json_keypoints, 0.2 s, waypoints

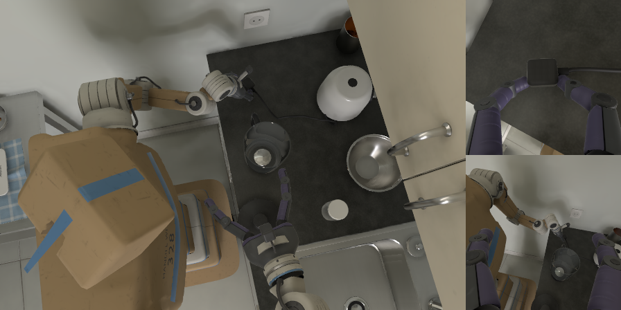R 288 12 567, -15 90 -40, 98 18 2, 126, tips 0 -74 146, 0 74 147. L 383 419 71, 42 28 -86, 47 -88 -6, 33, tips 0 25 146, 0 -25 146. Camera 248 -67 1252, 4 21 -98, 98 -20 -1
{"right": {"points": [306.2, -96.2, 615.4, 215.9, -1.0, 565.2, 359.6, 25.0, 568.5], "thumb": [0.0, -74.4, 146.1], "index": [0.0, 73.6, 146.7]}, "left": {"points": [332.5, 384.9, 174.4, 395.3, 395.4, 69.2, 370.5, 442.5, 72.6], "thumb": [0.0, 24.6, 145.9], "index": [0.0, -25.3, 146.2]}}

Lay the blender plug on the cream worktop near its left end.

{"right": {"points": [305.7, -95.7, 615.4, 215.5, -0.4, 565.1, 359.3, 25.4, 568.5]}, "left": {"points": [303.6, 369.5, 171.6, 360.9, 390.7, 66.6, 338.9, 422.4, 68.1], "thumb": [0.0, -0.2, 136.2], "index": [0.0, 10.3, 130.6]}}
